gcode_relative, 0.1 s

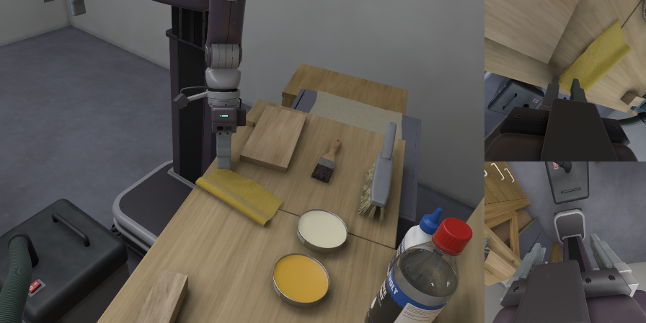R 350 19 1137, 0 0 -100, 0 -100 0, 94. L 317 447 907, 26 27 -92, 73 56 38, 26. Camera 848 809 1453, -66 -39 -65, -57 82 9

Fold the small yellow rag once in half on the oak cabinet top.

T2 G91 G1 X-2.1 Y-1.8 Z5.9
